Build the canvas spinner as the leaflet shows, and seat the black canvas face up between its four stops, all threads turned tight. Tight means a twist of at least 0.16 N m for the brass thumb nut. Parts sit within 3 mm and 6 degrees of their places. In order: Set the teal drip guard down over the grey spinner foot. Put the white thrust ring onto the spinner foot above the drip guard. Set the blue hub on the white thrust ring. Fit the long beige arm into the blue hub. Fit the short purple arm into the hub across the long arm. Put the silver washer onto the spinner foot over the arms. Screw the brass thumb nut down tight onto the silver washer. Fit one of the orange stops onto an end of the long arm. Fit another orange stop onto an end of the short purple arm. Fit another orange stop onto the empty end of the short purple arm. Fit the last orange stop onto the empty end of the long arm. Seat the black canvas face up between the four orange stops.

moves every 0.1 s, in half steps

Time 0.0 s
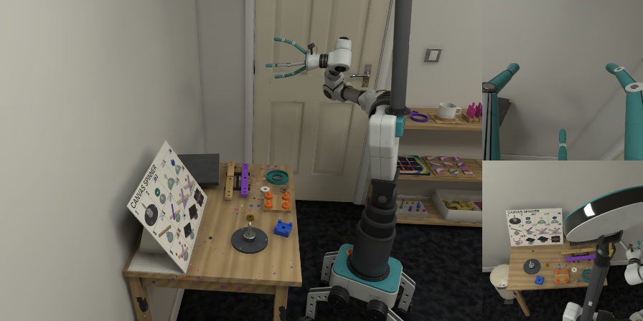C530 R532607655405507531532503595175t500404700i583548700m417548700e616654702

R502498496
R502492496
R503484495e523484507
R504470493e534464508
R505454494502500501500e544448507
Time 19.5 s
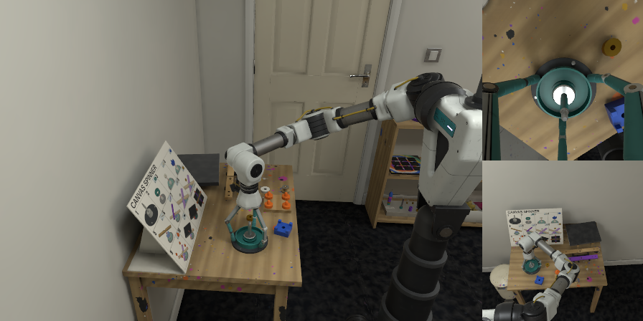C530 R503721496500600500598500522101t500446699i550529699m449529699e567641557

Rt500491500i507503500m494504500
Ri505502500
Rm497502500
Rm501499500
Rt500500501
hold
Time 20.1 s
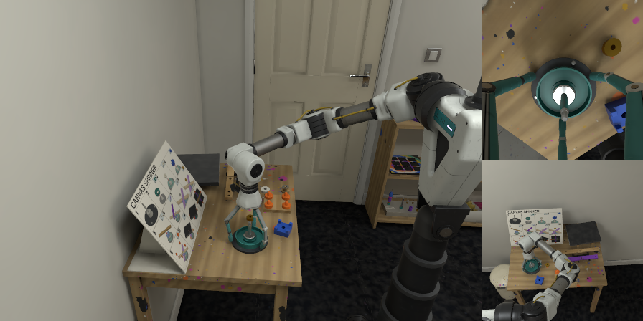C530 R503721496500600500598500522113t500437700i555532699m445531699e567641557

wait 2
R501490498
R501478498
R501466498
R504462497
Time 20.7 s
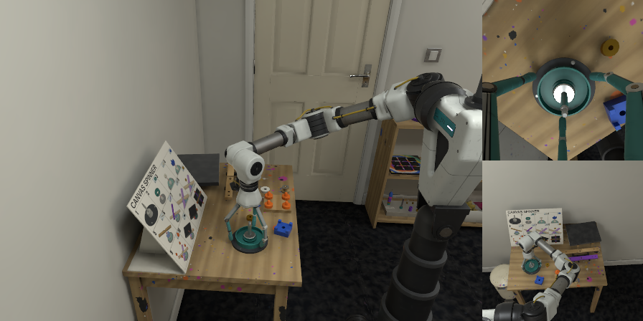C530 R503719496500600500598500522113t500437700i555532699m445531699e567640558

R502468496
R501480498
R501490498
hold
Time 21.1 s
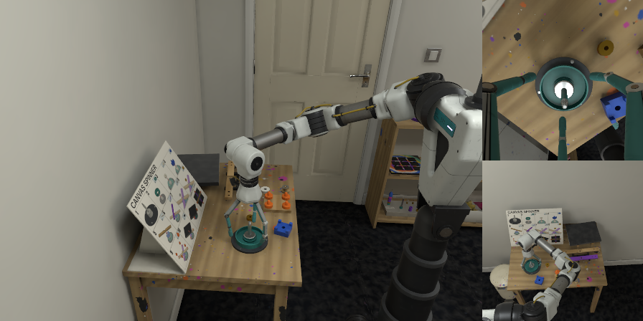C530 R503715496500600500598500522113t500437700i555532699m445531699e566638558

hold
hold
R501480498t500505500i495497500m505497500
R501458498t500510500i490494500m510495500
R501426498t500511500i489494500m511494500
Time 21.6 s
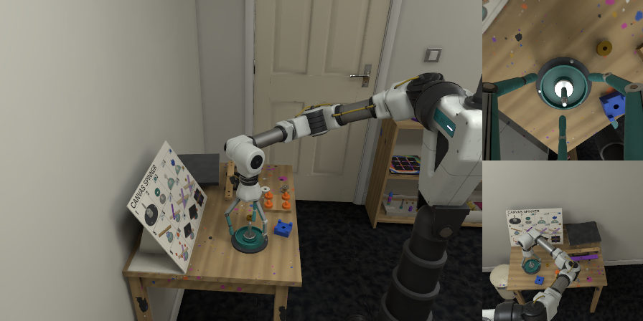C530 R503712496500600500598500522102t500443700i550529699m450529699e566637559

R504402500t500511500i489494500m511494500
R507392517t500512500i489494500m510494500
R512400542503498499500t500512500i490494500m510494500
R522436576t500505500i497498500m504498500
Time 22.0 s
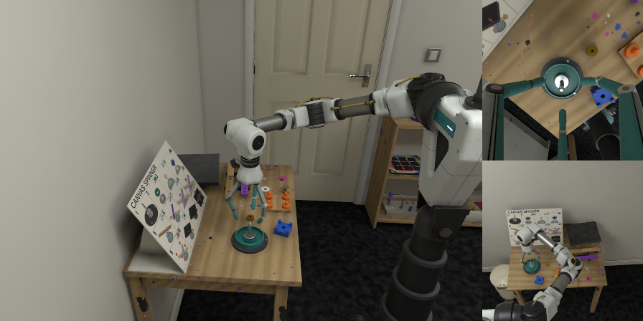C530 R503696499500600500597500522071t500458700i536521699m463521699e565630563

R527474601501496498500t500505499i494496499m507496499
R532510617t500503500i498499500m502499500
R531524624500496500500t500504500i496498500m504498500
R531530624500496500500t500505499i495497499m506497499
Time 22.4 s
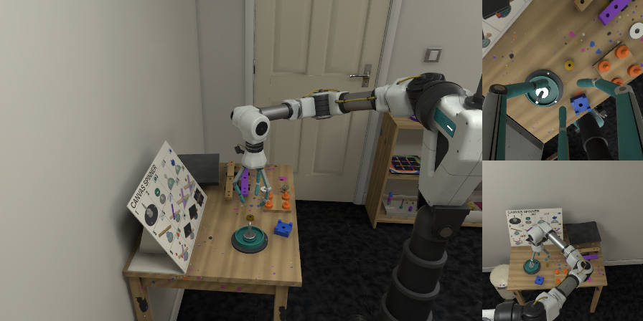C530 R508695517500600500597500524061t500463700i532519699m468519699e575627575

R532530622500496500500t500502500i499499500m501499500
R532532622500496500500
R532532622500496500500
R532532622502496501500
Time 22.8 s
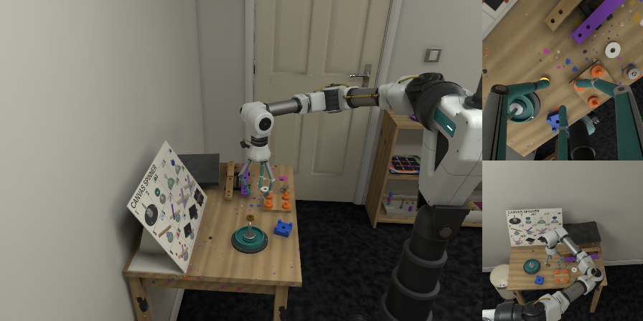C530 R513700539500600500596500527057t500465700i531518699m470518699e588625586

R532532622502496501500
R532532622502496501500
R531538619500496500500
R528548608500496500500
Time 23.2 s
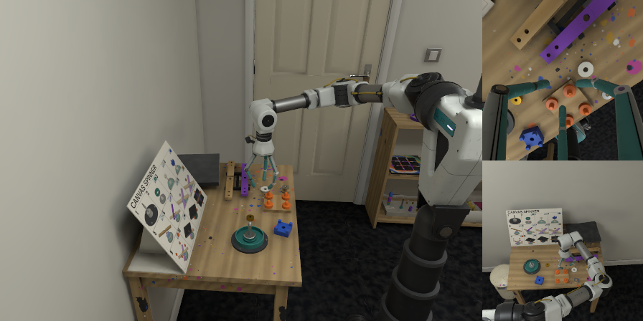C530 R518707560500600500596500529058t500465700i531518699m469518699e600623593

R523558591
R516558560
R510548534
R505530512
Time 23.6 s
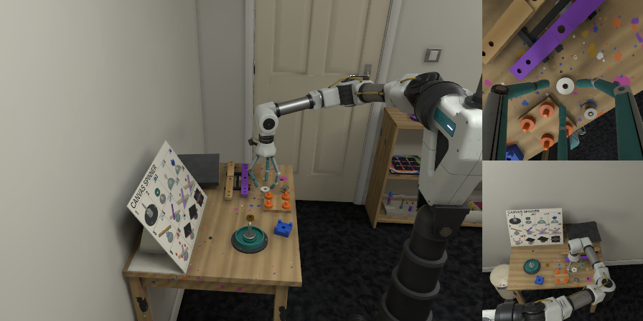C530 R521717573500600500595500530058t500465700i531518699m469518699e605623595

hold
hold
hold
hold
R501500498
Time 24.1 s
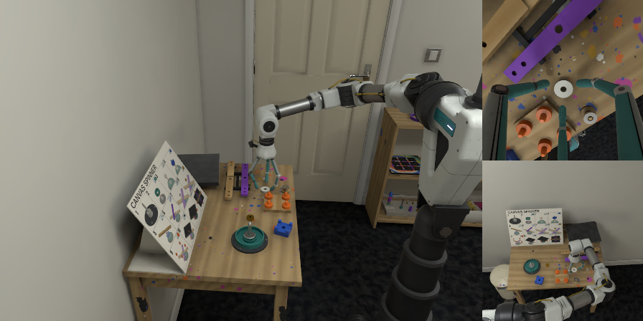C530 R521719574500600500595500530058t500465700i531518699m469518699e605624595

R501504498
R502508496
R502510496
R502512496
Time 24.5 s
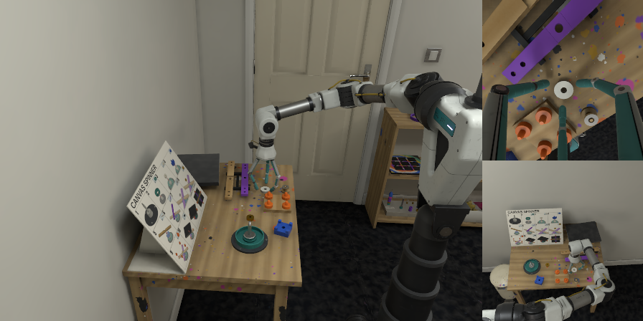C530 R521720573500600500595500530058t500465700i531518699m469518699e605624595

R501512498
R503512499
R503512499
R504512497500498500500
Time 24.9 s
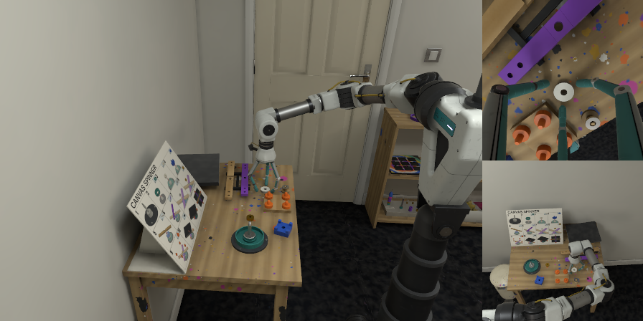C530 R521723574500600500595500530058t500465700i531518699m469518699e605625594

R502512496
R502508496
R502496496t500499500
Ri500500501
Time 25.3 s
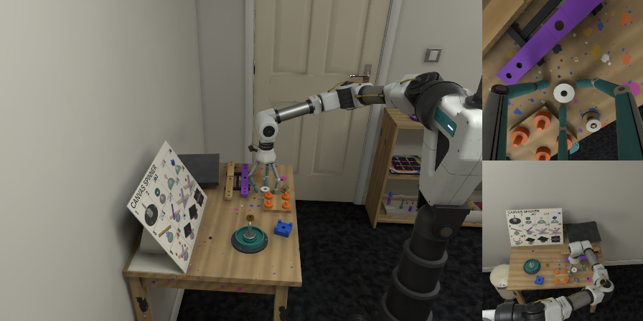C530 R521724574500600500595500531058t500466699i531518699m469518699e604626594

hold
Rt500499500
hold
hold
Rt500504500i496498500m503498500
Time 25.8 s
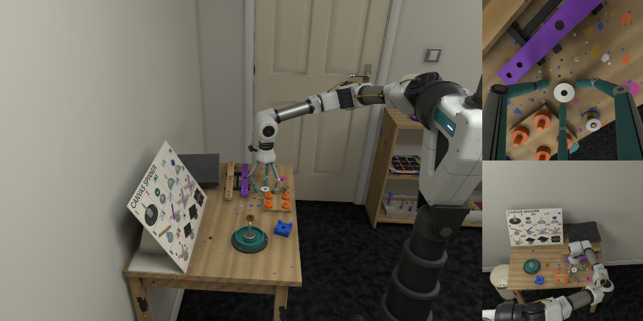C530 R521723573500600500595500531059t500464699i531518700m469518699e604626594

Rt500505500i495497500m504498500
Rt500505500
Rt500505500i495497500m504498500
Rt500505500i495497500m504498500
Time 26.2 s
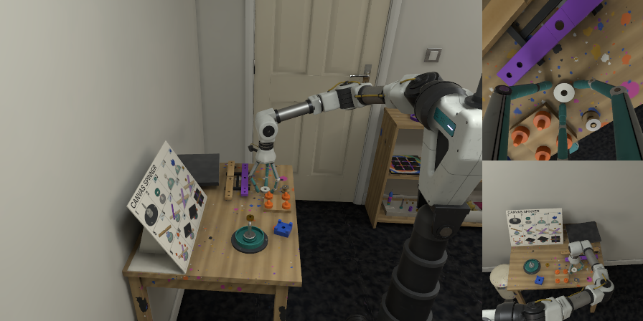C530 R521723573500600500595500531046t500471699i525515700m474515699e604626594

Rt500505500i495497500m504498500
Rt500505500i495497500m504498500
Rt500505500i495497500m504498500
Rt500505500i495497500m504498500
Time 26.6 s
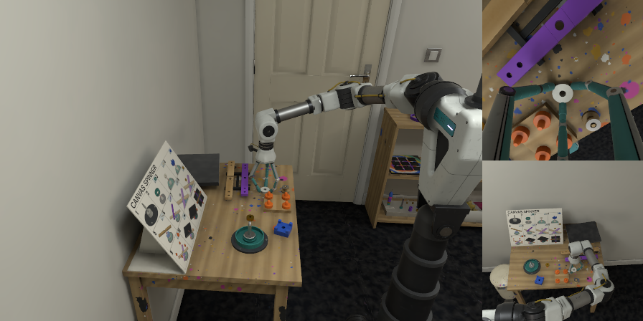C530 R521723573500600500595500531036t500477700i521512700m478513699e604626594

Rt500501500i497499499m501499500
Rt500507497i490494496m509494497
Rt500513495i482490493m517490494
R501494498t500515495i481489493m520489493
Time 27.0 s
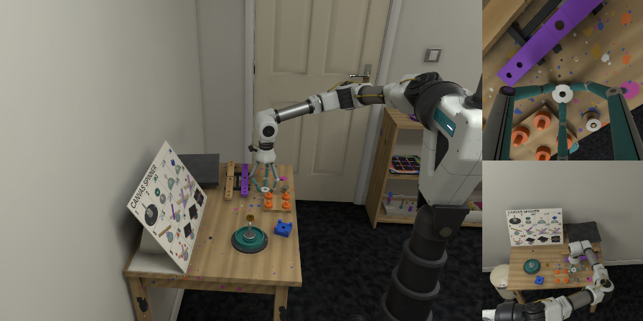C530 R521723573500600500595500531032t500479698i519511699m478513699e604626594

R501486498t500510498i486492496m515492496
R502470496m515491495
R502448496
R499432484502502501500
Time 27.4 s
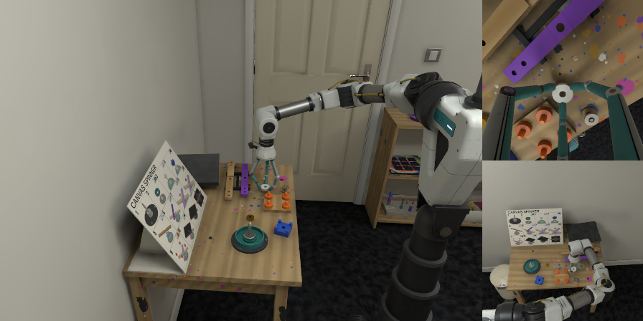C530 R521718573500600500595500531032t500479699i519511699m478513699e605624595

R491422455500506500500
R483428419500512500500
R475442391500516500500
R472460375500518500500
